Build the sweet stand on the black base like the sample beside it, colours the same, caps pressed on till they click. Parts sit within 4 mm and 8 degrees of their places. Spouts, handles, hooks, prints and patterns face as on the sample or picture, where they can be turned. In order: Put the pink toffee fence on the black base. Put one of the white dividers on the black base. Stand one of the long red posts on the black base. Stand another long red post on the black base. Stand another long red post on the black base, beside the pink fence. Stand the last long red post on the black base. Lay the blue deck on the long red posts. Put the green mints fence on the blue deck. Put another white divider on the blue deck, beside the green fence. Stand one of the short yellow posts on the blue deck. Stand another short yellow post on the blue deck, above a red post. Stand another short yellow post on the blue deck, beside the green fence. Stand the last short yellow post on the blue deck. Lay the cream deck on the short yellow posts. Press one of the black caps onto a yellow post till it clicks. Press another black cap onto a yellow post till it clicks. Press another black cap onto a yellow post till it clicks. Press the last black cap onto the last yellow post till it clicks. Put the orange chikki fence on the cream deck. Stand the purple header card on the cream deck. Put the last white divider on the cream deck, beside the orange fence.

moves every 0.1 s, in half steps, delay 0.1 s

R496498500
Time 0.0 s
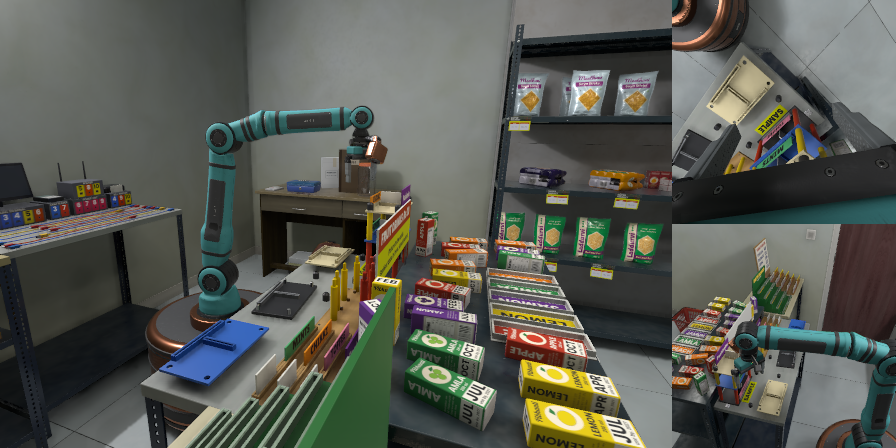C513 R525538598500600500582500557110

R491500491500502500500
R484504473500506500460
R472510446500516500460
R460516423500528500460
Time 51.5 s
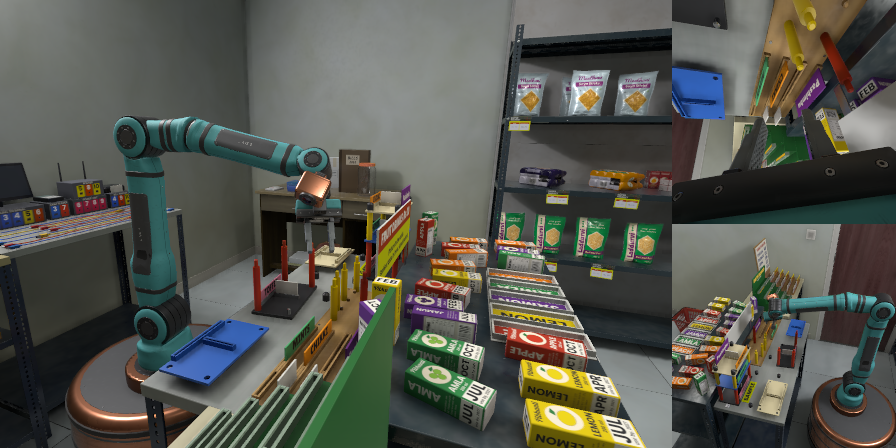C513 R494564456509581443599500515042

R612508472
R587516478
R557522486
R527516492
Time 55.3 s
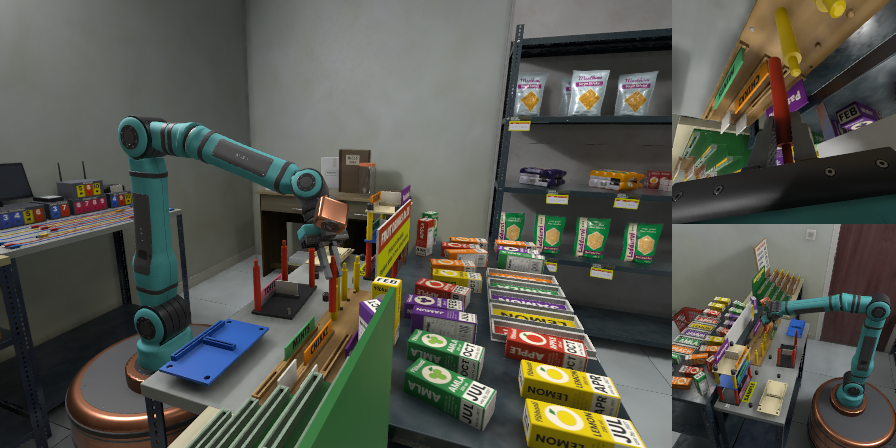C513 R497576448529581449587500549017

R406496555500456500500
R408500557500458500500
R416506552500460500500
R435518541500470500500
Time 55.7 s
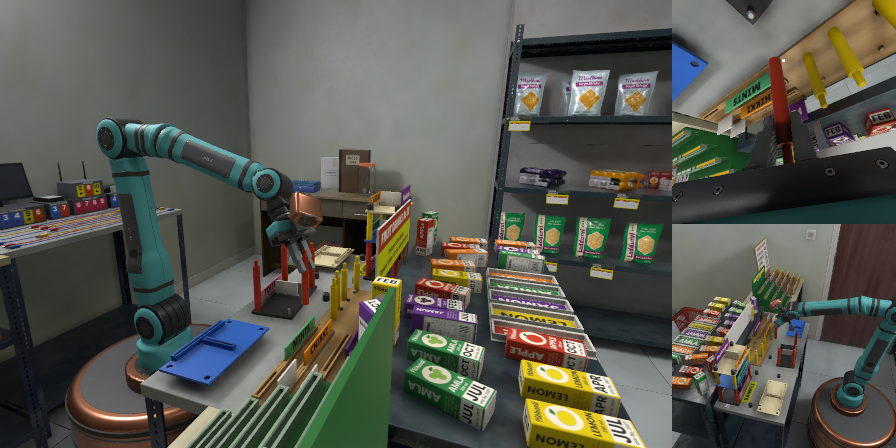C513 R481575457541581458571500571017

R456524527500480500500
R477520516502490500500
R490510507
hold
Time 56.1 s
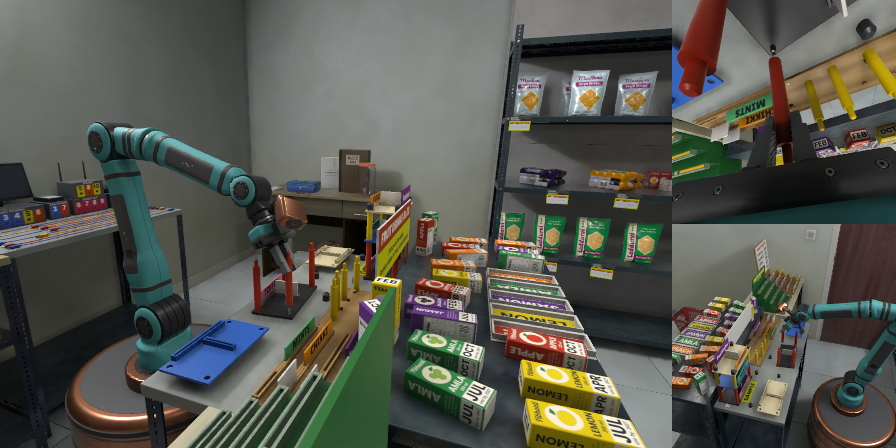C513 R472579463547581465560500580017

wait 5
R500498502
hold
hold
R498504502
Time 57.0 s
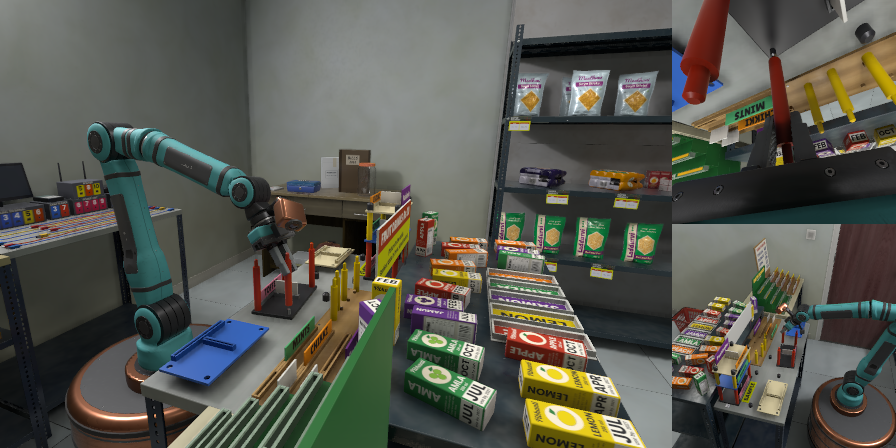C513 R472580463547581466559499581017

R498512502498500500500
R500518502
R500520502
R500524502
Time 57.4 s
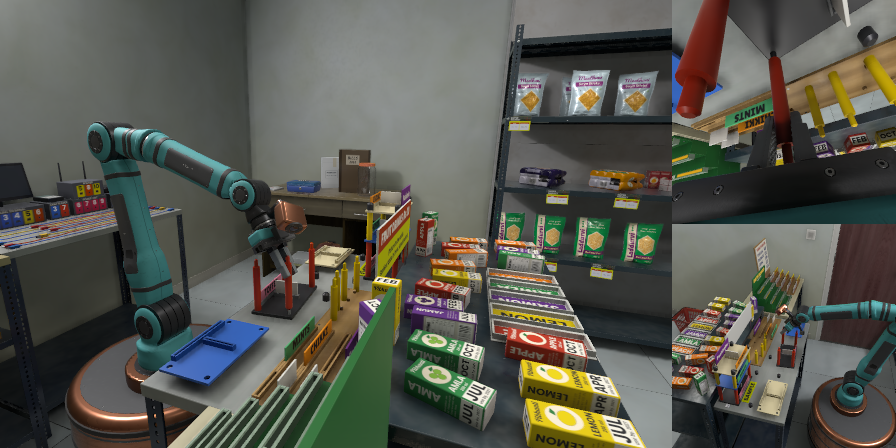C513 R472582463547581465559500581017

R498530500
R500534500502500502500
R502536500
R502528500502500504500
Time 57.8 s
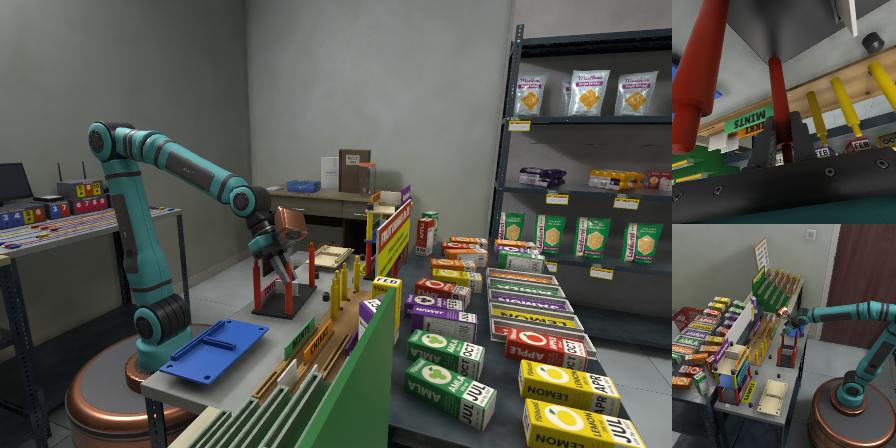C513 R472586463547581465559500581017

hold
hold
R500510500502500502500
R498500502500500500517
R498498502
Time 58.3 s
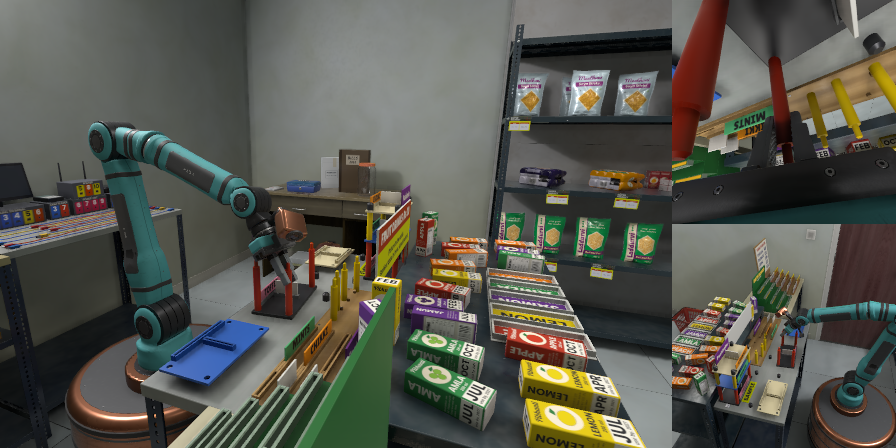C513 R472586463547581465559500581017

hold
hold
hold
hold
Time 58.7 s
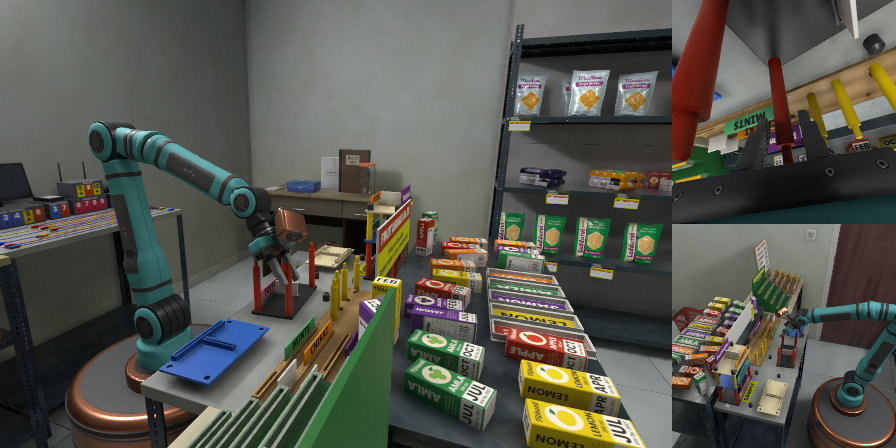C513 R472586463547581465559500581034

R498474500
R498448500
R498410500
R494392496502498502500
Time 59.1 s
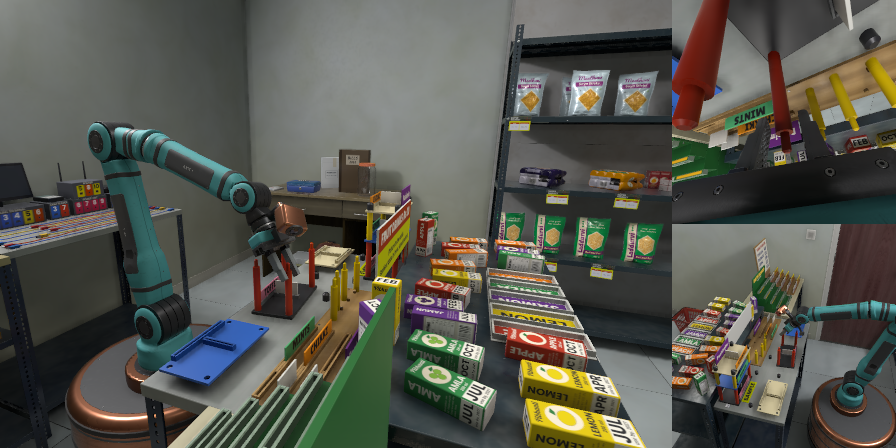C513 R472581463547581465559500581034

R474410470509494511500
R451450437516490521500
R433502413518486529500
R427536403520484533503
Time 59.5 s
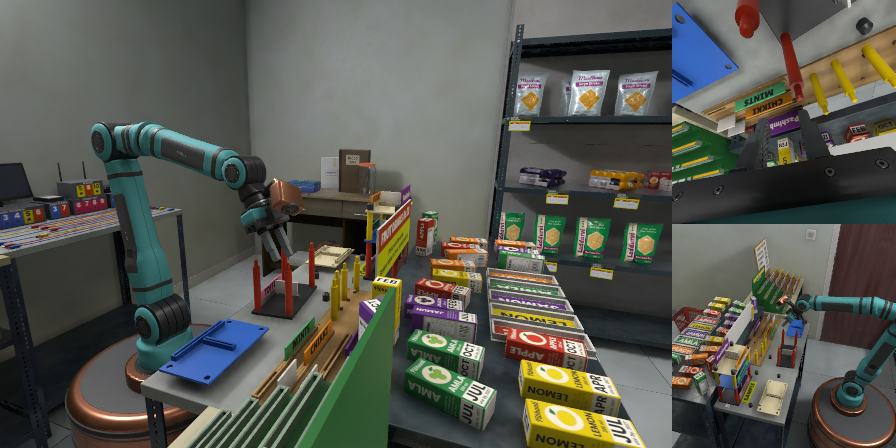C513 R467568457542586472556500583034

R423558403521482535500
R423566403519484537500
R421572404519484537500
R423572405517484537500
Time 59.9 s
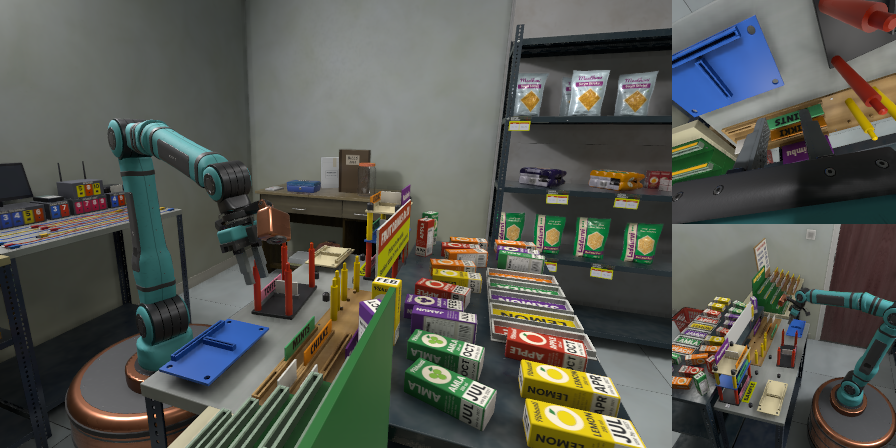C513 R454578440526596487547500588037

R425574409517484537500
R432574417513484535500
R447568438510488527500
R465556458505492520500
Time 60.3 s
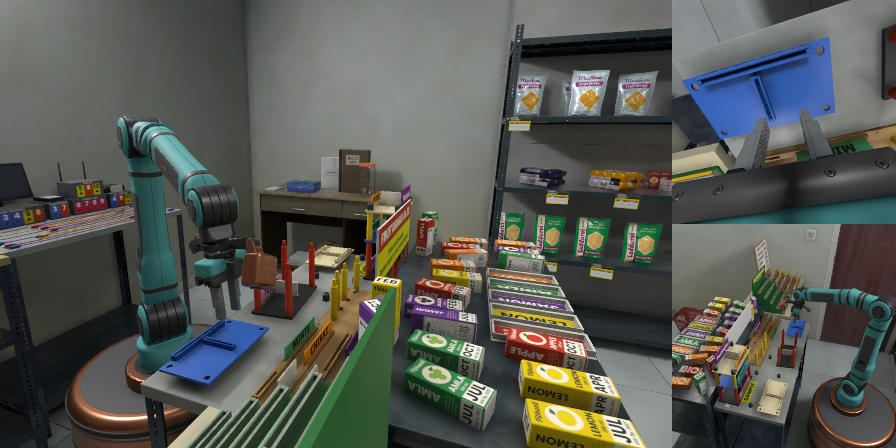C513 R441591425506600498538499592037

R481534481
R491516493
hold
hold
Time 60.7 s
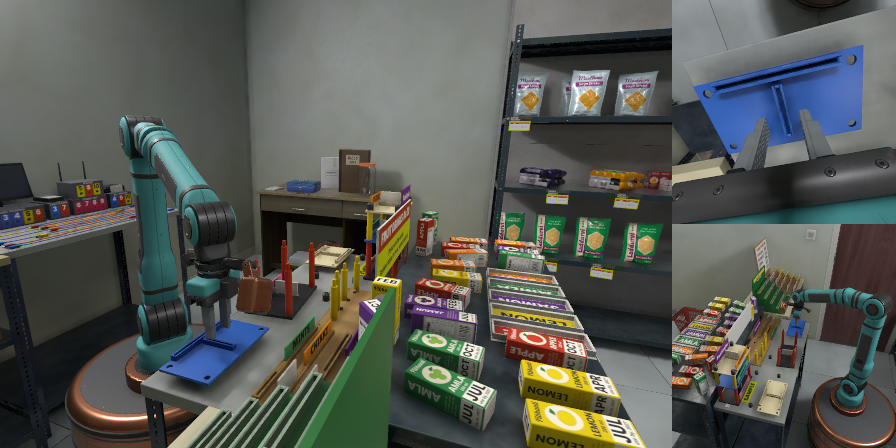C513 R438597421500600500536500593037

hold
R498514502
R498530502
R498540502
R500536502
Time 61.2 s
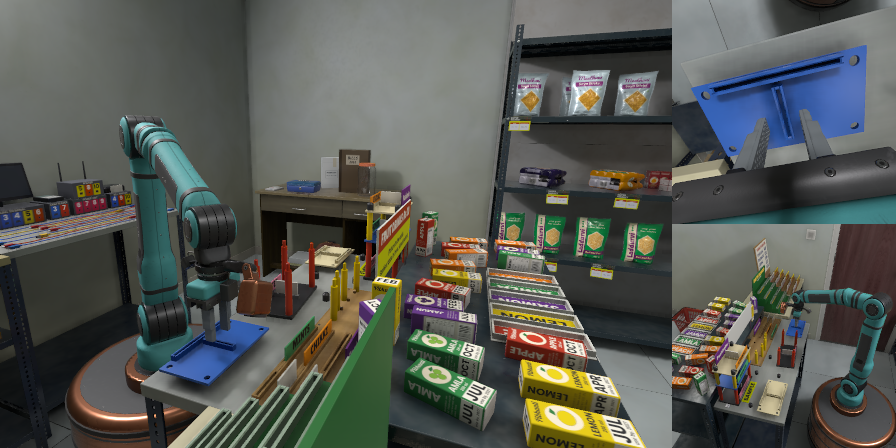C513 R438599421500600500536500593037

R500522502
hold
hold
R498498500500500500463
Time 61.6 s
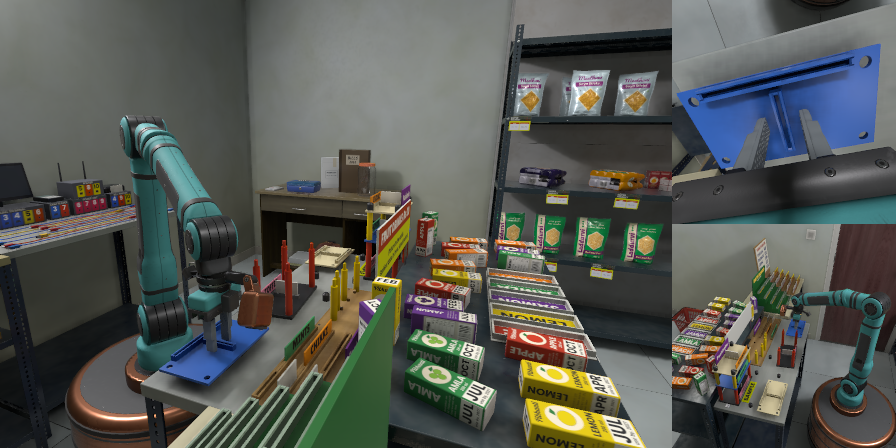C513 R438604421500600500536500593037

hold
hold
hold
hold
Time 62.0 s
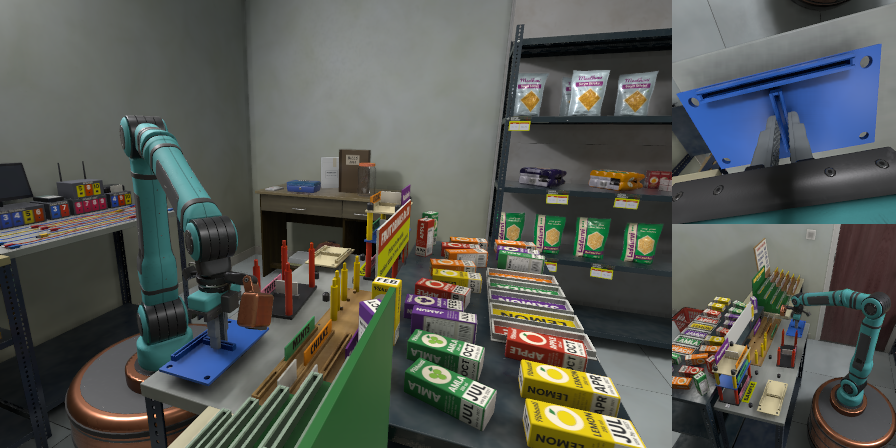C513 R438604421500600500536500593012

hold
R498478502
R500456502
R500428502
R500406502
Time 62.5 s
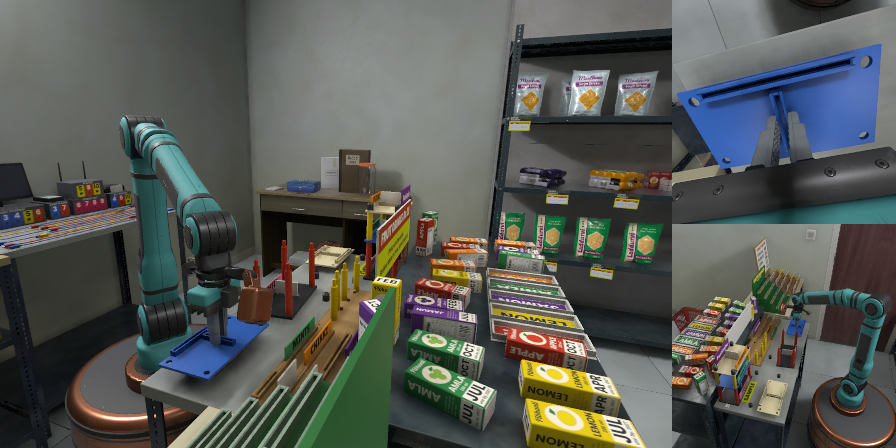C513 R438600421500600500536500593012

R500388504500498500500
R501376508500496500500
R508374525
R515382545500496500500
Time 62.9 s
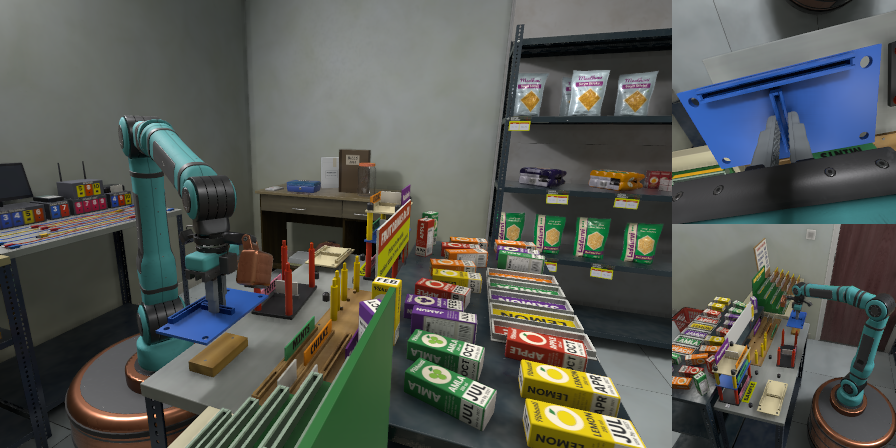C513 R438581422500600500535500594012

R525402570500496500500
R533426592500496500500
R540456609500496500500
R545476619500496500500
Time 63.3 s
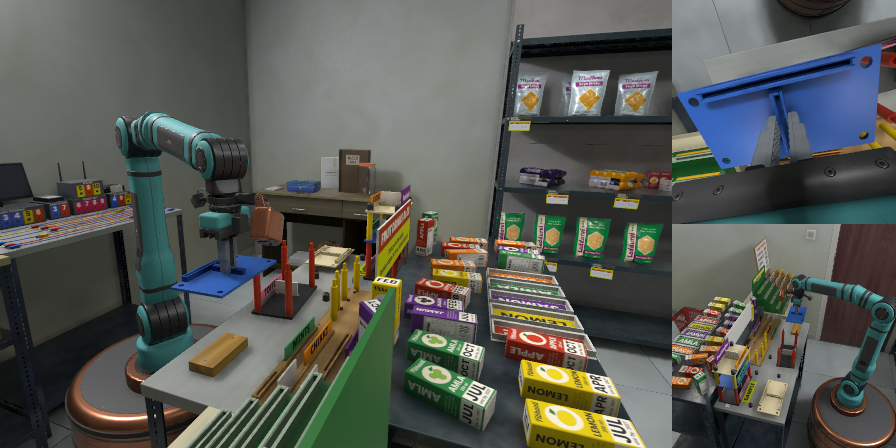C513 R443565434500600500533500595012

R545490623502496500500
R545496623502496500500
R545498623502496498500
R545500623
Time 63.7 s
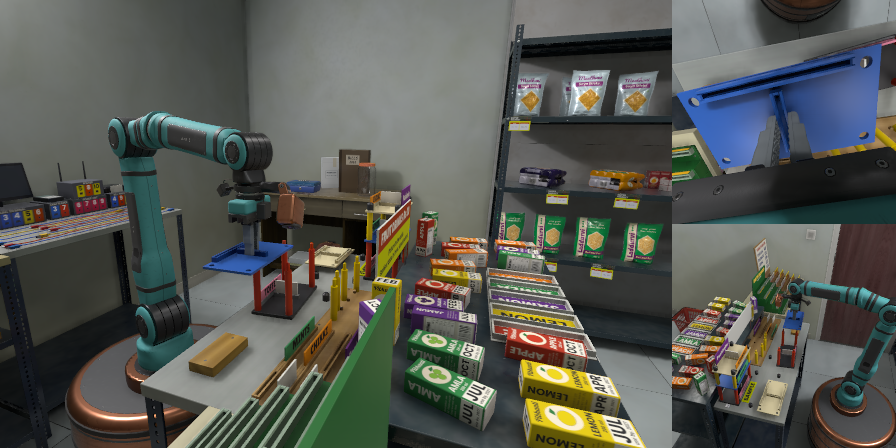C513 R451563455499600500530501595012

R543500623502496498500
R543502623502496500500
R543508617
R540514609500496500500
